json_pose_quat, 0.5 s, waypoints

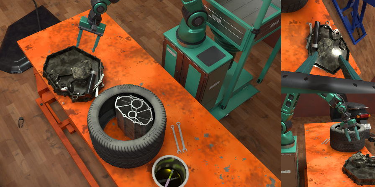R 842 -275 263, 35 -13 -93, 68 -65 34, 77. Camera 1283 806 1395, -35 -47 -81, -80 60 1
{"arm": {"position": [0.842, -0.275, 0.263], "rotation": [0.130, 0.898, 0.398, 0.135], "gripper": 0.077}}

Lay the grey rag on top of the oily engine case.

{"done": true}
